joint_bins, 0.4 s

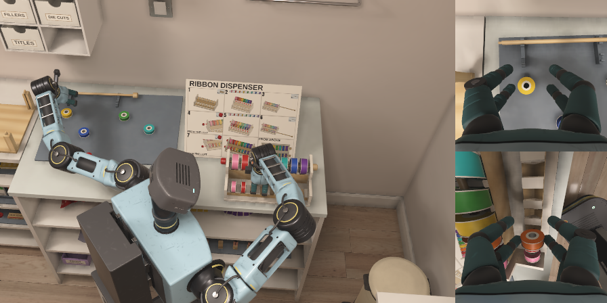R joints 113 -2 -114 79 -66 61 23, 471 108 78, 13 16 -98, -63 -75 -21, 50, tips 19 -33 131, 19 33 131, -19 29 133, -19 -24 132. L joints 119 126 -84 56 -106 73 -115, 90 864 86, 38 42 -83, 76 -65 2, 54, tips 19 35 131, 19 -35 131, -19 -35 131, -19 35 131. Torso joints 569. Base. Camera -261 -671 1544, 38 51 -77, 81 -58 2

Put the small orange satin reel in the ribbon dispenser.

128 128 128 128 128 128 128 115 128 128 128 128 128 128 128 128 128 128 128 128 128 128 126 128 128 125 127 124 128 128 128 128 128 128 128 128 128 128 128 128 128 128 128 128
